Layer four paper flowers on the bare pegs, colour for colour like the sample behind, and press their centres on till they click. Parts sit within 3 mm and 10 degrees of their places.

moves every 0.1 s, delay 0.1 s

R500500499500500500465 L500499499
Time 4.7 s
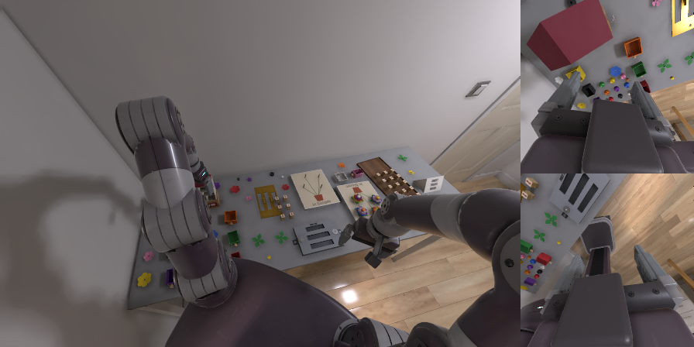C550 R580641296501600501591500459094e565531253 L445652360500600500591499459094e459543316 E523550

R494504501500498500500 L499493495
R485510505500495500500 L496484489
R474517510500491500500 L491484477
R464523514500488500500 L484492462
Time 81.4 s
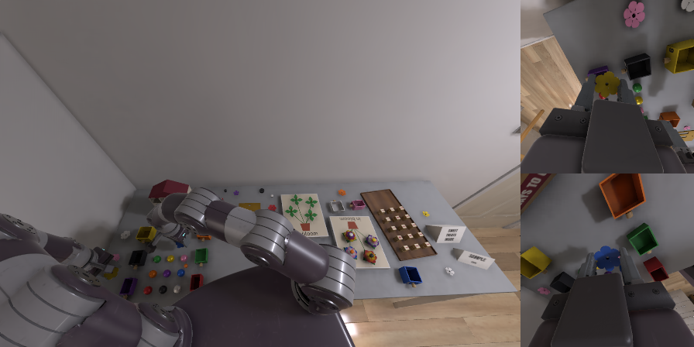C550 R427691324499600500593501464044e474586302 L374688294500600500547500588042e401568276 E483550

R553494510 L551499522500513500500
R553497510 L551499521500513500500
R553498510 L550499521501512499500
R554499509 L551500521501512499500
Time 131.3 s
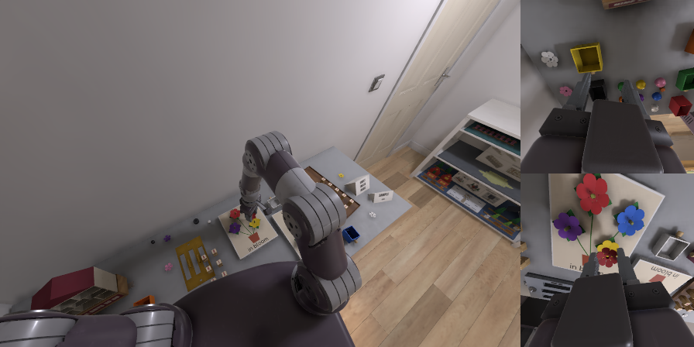C550 R496691351500600500549500587036e510570326 L352687231500600501598500521058e390571235 E483550

hold
hold
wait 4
R505505497
R510510495
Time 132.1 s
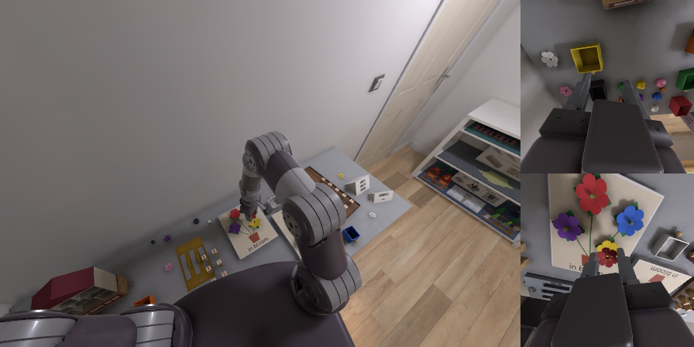C550 R496691351500600500549500587036e510570326 L353687232500600501598500521058e390571236 E483550

R510511495
R507510496
R503507498
R501505499
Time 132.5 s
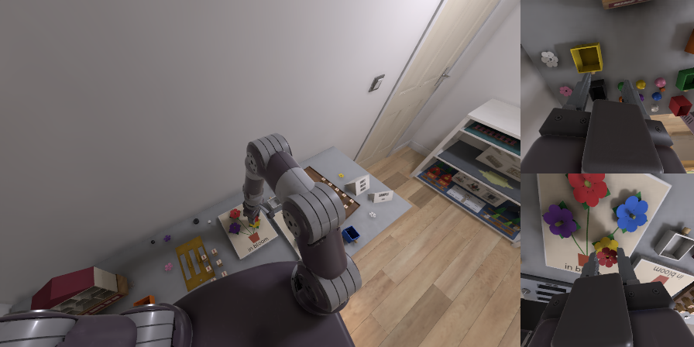C550 R499696349500600500549500587036e510573328 L352687232500600501598500521058e390571235 E483550

hold
hold
hold
R502501500
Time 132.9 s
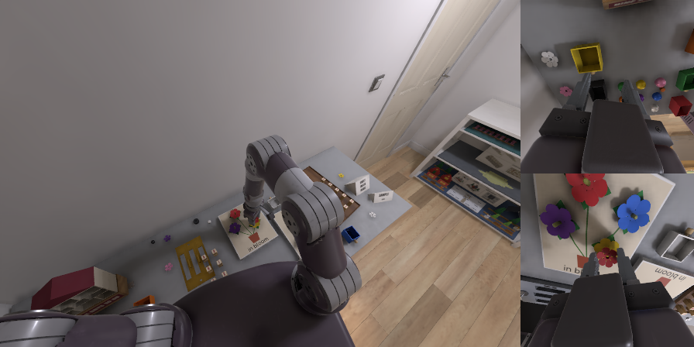C550 R499697349500600500549500587036e510574328 L352687232500600501598500521058e390571236 E483550

R502502500
R501503500
R501503499
R501504499
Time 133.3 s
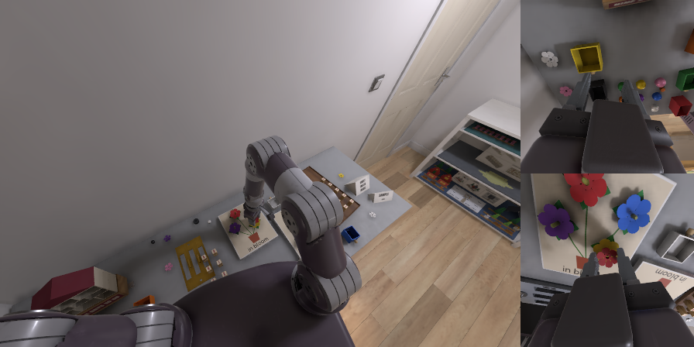C550 R499698349500600500549500587036e510575329 L352687232500600501598500521058e390571236 E483550

R501505500
R501507500
R501508500
R502505500
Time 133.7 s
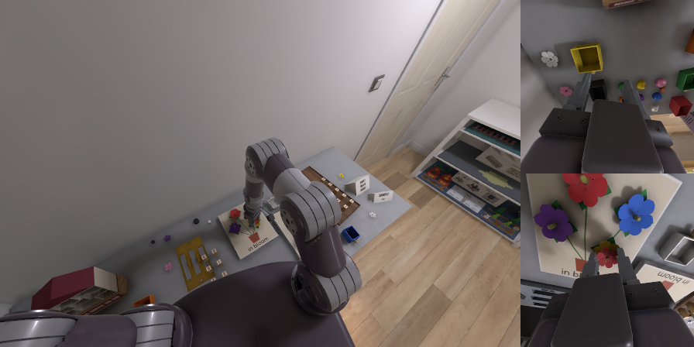C550 R499701349500600500549500587036e509578330 L353687232500600501598500521058e390571236 E483550

hold
R501500500
hold
hold
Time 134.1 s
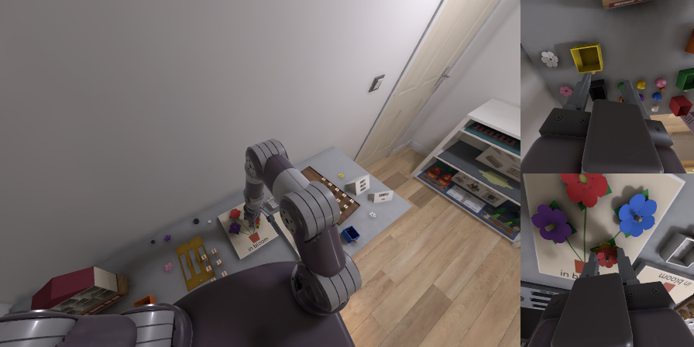C550 R499702349500600500549500587036e509578330 L353687232500600501598500521058e390571236 E483550

hold
R502499500500500500513 L501499499500500500495
hold
hold
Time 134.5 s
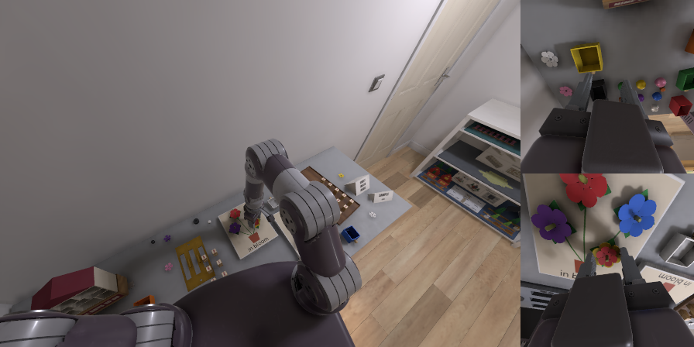C550 R499702349500600500549500587049e509578330 L353687231500600501598499521053e390571235 E483550

hold
R501492499 L499499497500497501500
R500478499 L496500490500493501500
R500468500 L492500482500489500500
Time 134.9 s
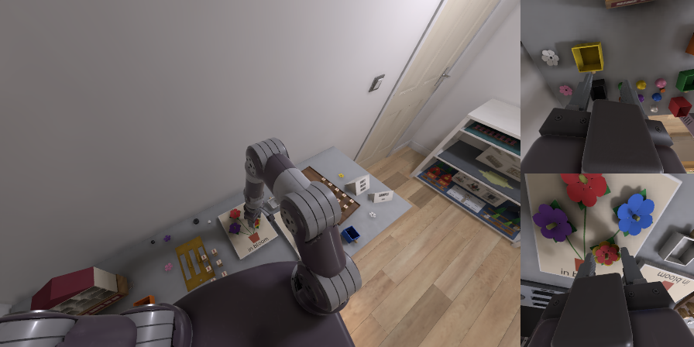C550 R499697349500600500549500587049e510574328 L351687229500600500597500525053e390571234 E483550

R501466499 L489500476500485500500
R501474499 L487500474500482500500
R501487500 L486500473500481500500
L486501473499481500500
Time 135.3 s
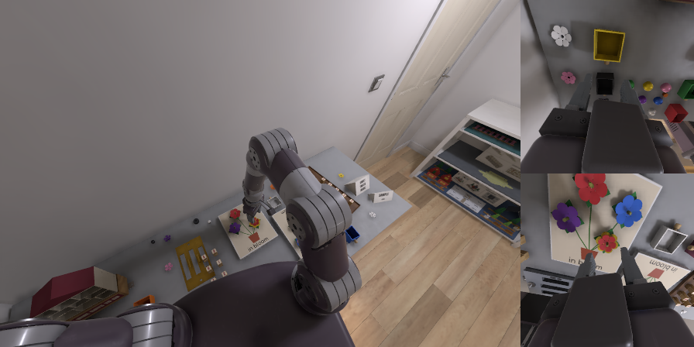C550 R499687349500600500549500587049e512566325 L345688219500600501587499549053e387576229 E483550

L486501473499482500500
L486500473500482501500
L486500473500482501500
L486501473499481500500
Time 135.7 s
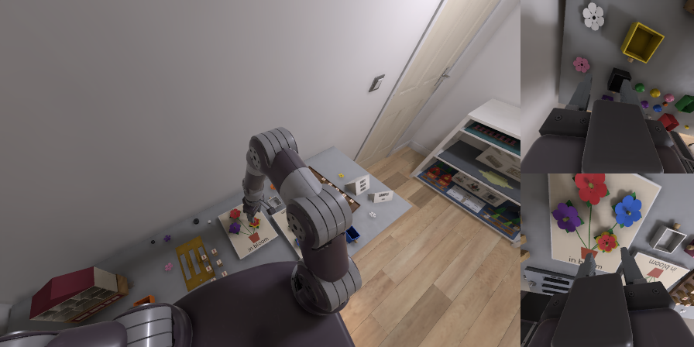C550 R499687349500600500549500587049e512566325 L338689207500600501570499571053e385581222 E483550

L486503473499481500500
L488508477500482501500
L491514483500484501500
L495517489499487501500
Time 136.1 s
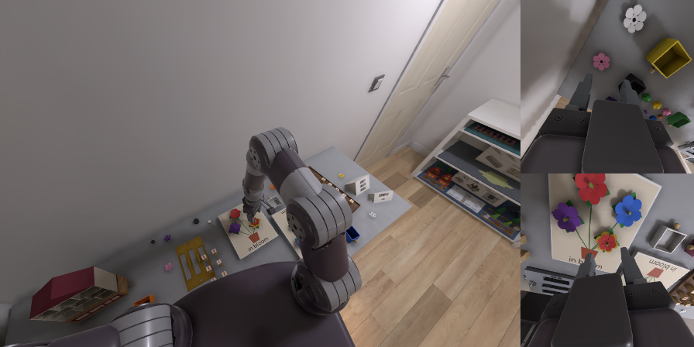C550 R499687349500600500549500587049e512566325 L333693198500600501548499588053e383590217 E483550

L498517495499490501500
L500512499500494500500
L501504500500498500500
hold
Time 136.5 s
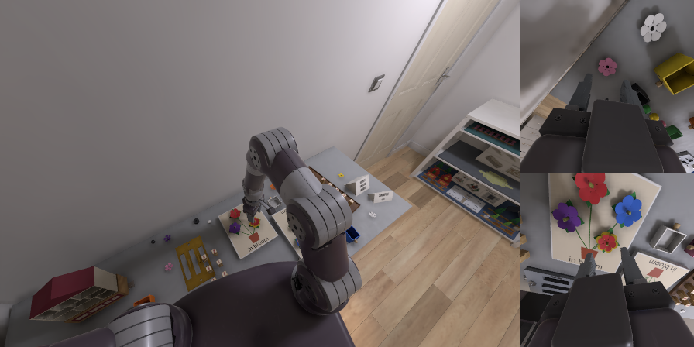C550 R499687349500600500549500587049e512566325 L332698196501600500539500592053e382596216 E483550

hold
hold
L501502501500493501500
L500504501500485501500
